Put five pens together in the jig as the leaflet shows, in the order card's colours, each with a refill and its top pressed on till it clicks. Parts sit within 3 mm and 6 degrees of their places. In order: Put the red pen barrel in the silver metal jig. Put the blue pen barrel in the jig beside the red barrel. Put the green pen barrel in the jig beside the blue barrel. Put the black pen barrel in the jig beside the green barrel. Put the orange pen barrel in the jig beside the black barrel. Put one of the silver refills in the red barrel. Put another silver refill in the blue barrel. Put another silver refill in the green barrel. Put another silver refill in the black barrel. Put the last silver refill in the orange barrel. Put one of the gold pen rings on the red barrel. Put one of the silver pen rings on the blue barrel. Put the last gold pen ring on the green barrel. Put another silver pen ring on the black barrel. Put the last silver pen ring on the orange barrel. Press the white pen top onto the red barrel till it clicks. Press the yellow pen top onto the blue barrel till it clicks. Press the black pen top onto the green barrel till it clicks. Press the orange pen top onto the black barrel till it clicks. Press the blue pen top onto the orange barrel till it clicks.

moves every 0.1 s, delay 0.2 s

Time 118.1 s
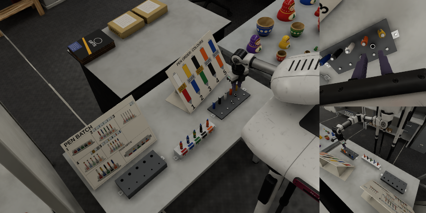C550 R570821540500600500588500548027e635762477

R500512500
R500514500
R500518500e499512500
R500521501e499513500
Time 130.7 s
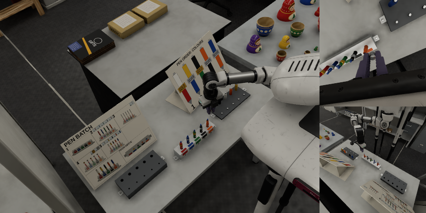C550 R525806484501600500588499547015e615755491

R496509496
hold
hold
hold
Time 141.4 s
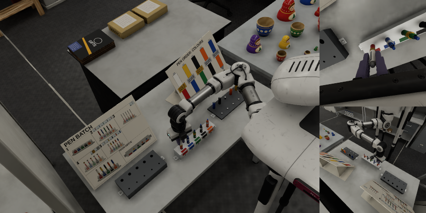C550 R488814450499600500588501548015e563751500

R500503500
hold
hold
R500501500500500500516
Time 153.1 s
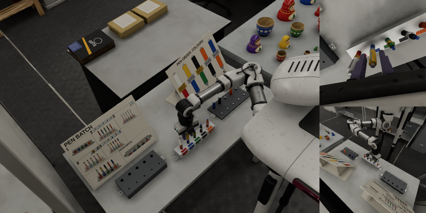C550 R497814458500600500588500548031e577754501

R501478501
R502464502
R506457507
R513457517
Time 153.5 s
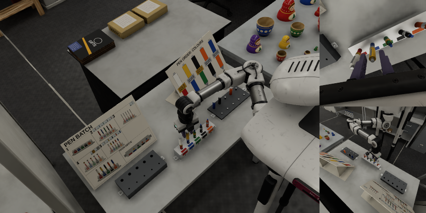C550 R497806459500600500588500548031e577750501

R521465528
R528477537
R532489543
R533498544e545503489
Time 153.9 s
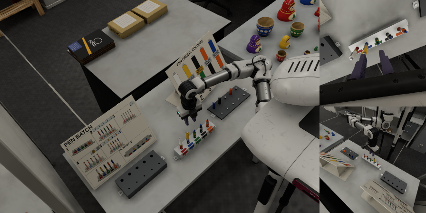C550 R504791470500600500588500548031e589744499

R533503544e543492485
R533505544
R534506545
R533506545
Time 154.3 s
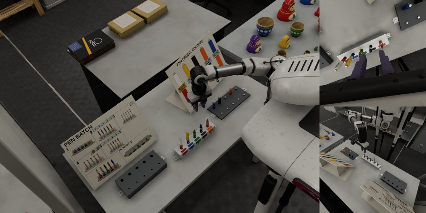C550 R518791488500600500588500548031e608743494

R533507544
R533508544
R532512543
R530519541
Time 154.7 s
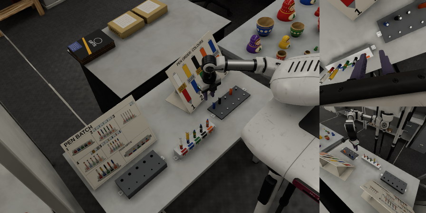C550 R533795510499600500588501548031e619747489

R527527537
R524536532
R518544524
R512550516
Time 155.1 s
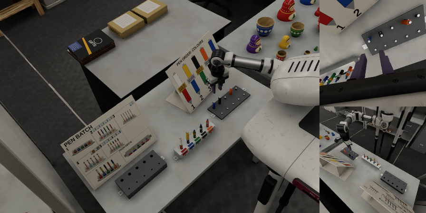C550 R542805523500600500588501548031e624753486

R506551509
R502548504
R500540501
R500529500
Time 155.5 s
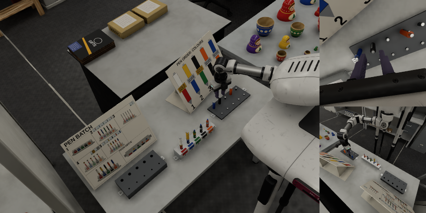C550 R545825528500600500588500548031e625763485

R500518500
R500508500
hold
R500500500
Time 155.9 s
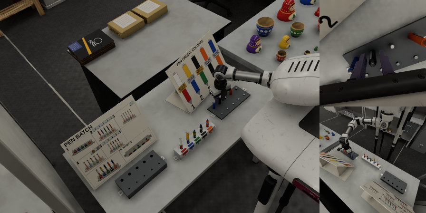C550 R545834528500600500588500548031e625767485

hold
hold
R500500500500500500470
hold
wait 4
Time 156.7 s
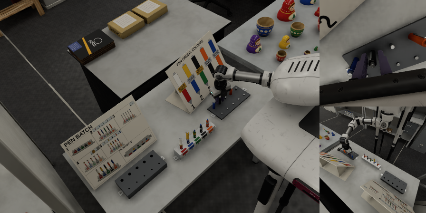C550 R545834528500600500588500548015e625767485

R500499500
R500492500
R499483499e501495500
R498470498e499489502
R497460495
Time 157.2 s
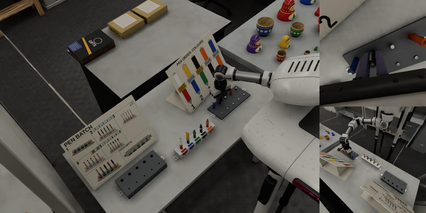C550 R545831528500600500588500548015e625765485

R491456486
R485457477
R477466467
R472476460
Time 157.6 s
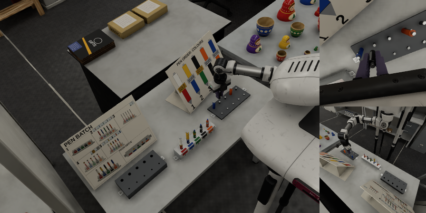C550 R543816524500600501588500548015e625757486

R469484456
R469488455e482495511
R469489455e480497512
R469490455
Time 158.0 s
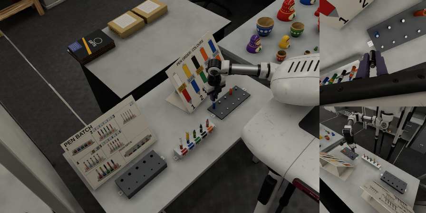C550 R530806505500600501588500548015e619753489

R468490455
R468490455
R469493454
R469496455
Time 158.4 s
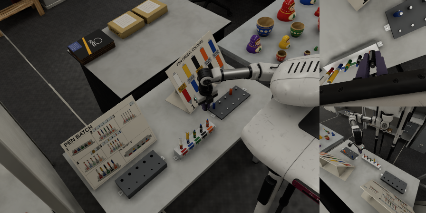C550 R519802488500600500588500548015e607749495

R473503461
R479509470
R487512481
R493512491
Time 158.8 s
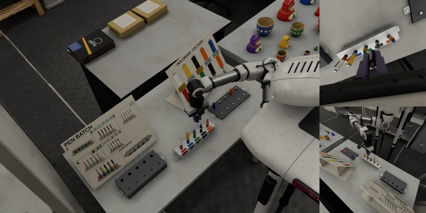C550 R508801470500600500588500548015e592748499

R498509497
hold
hold
R500500500
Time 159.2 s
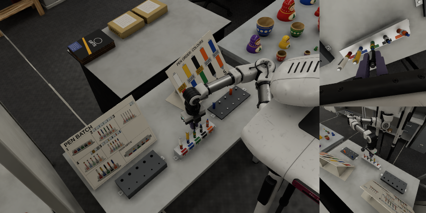C550 R506806466500600500588500548015e590749499

hold
hold
R500502500501498500500
R500505500501496500500
R500508500500496500500
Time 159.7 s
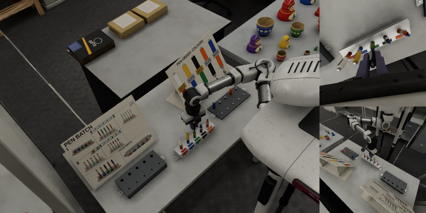C550 R506806466500600500587500549015e590749500

R500510500e502510501
R500511500
R500511500
R500511500
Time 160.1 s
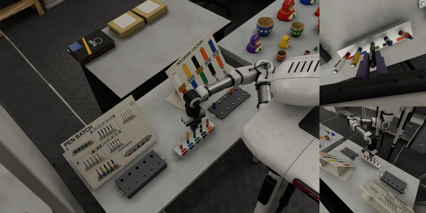C550 R506810466500600500586500552015e590752500

R500510500
R500510500
R500509500
R500508500
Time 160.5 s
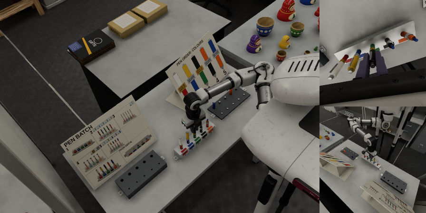C550 R506814466500600500586500552015e590754500

R500510500
R500510501500500500500
R500509501
R500502500
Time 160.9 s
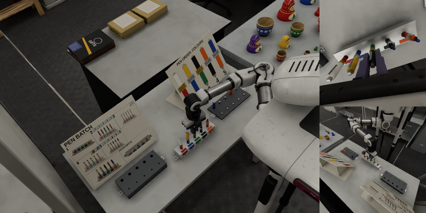C550 R506814466499600501585500552015e590754500

R500496500500501500500
R500495500500503500500
R500496500500504500500
R500501500500503500500
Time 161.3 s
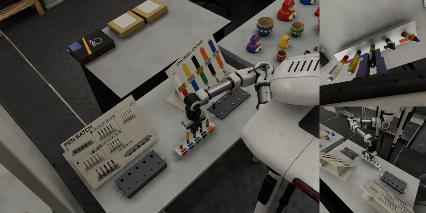C550 R506813466499600501587500550015e590754500

R500505500
R500505500
hold
hold
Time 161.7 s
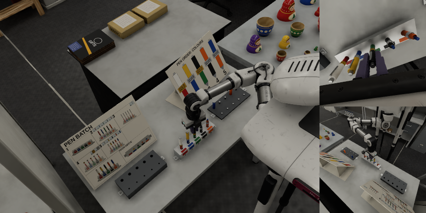C550 R506814466499600501588500548015e590754500

R500501501500500500516
hold
hold
R500501500
hold
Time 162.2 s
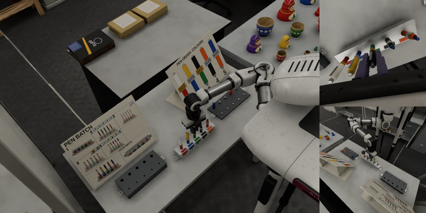C550 R506815466499600500588500548030e590754500

hold
R500499500
R500490500
R500479500
R502465502
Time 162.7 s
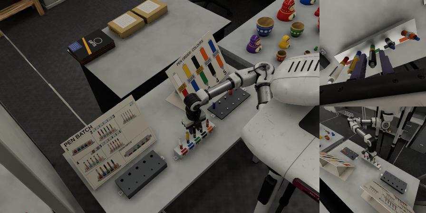C550 R506814466499600500588500548031e590753500

R505456506
R513457516
R522467527e528491491
R530484537
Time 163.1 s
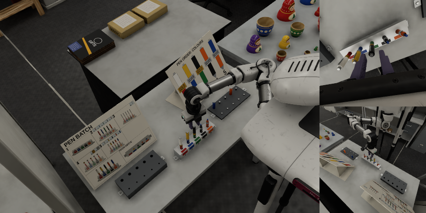C550 R507799468499600501588500548031e594745499

R534499543
R536507545
R537509545500500499500
R536510545
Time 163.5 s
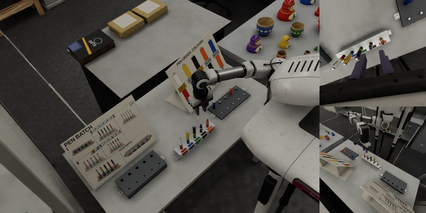C550 R519794484499600500588501548031e611748493

R536510545
R536511545
R536511545
R535510545
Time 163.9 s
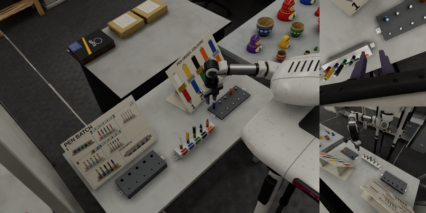C550 R533798503499600500588500548031e623752487

R535510545500500499500
R535511544
R535514544
R534519542
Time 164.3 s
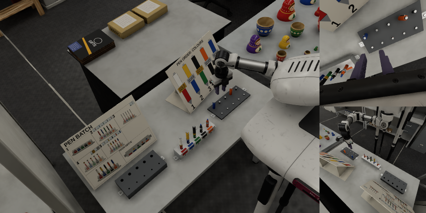C550 R548802522500600500588500548031e629754483

R531525539e502515498
R523535531
R515545521500500500500
R507547510
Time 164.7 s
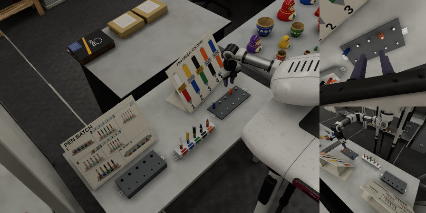C550 R561811540500600500588500548031e630760482

R502544503
R499535500
R499524500
R499512500
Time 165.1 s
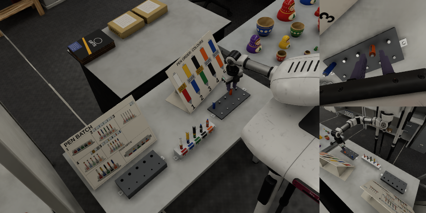C550 R564830544500600499588500548031e629768482

hold
hold
hold
R500500500500500500470
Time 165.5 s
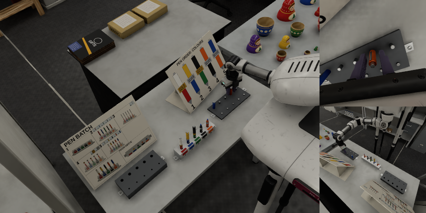C550 R563834544500600500588500548031e629769482

hold
hold
hold
hold
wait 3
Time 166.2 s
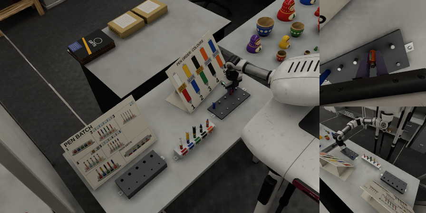C550 R563834544500600500588500548015e629769482

R500495500
R500487500
R499475498
R497463496
R492457490e503482500
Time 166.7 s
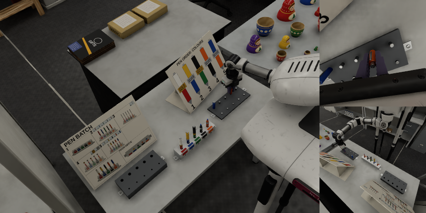C550 R563829543500600500588500548015e629767482

R486456481e502483500
R479462471
R473469464
R470479460
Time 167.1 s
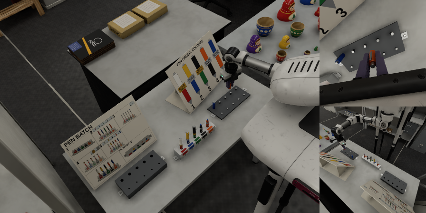C550 R558811536500600500588500548015e630759482

R468485457
R467490456
R466492455
R466493455e485499511
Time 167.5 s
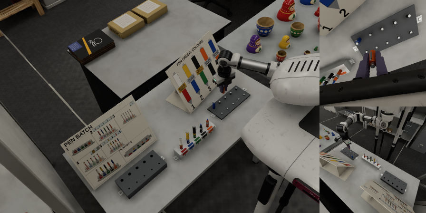C550 R545804518500600500588500548015e628755483

R466492456500500500500e482500514
R467493456e478497514
R467493456
R466495455
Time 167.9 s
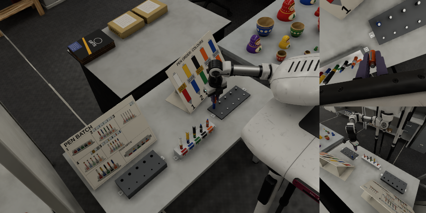C550 R531801497501600501588499548015e621754488

R466498455
R470503460
R475509467
R483513478
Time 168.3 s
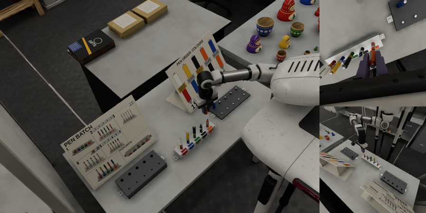C550 R519800481501600500588499548015e608751495

R491514488
R497510496
R499505499
hold
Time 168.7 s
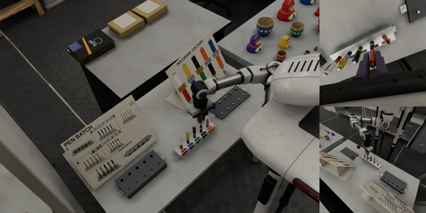C550 R515805474500600500588500548015e602753497

hold
R500500500
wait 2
R500502500500497501500
R500505500500495501500
R500508500
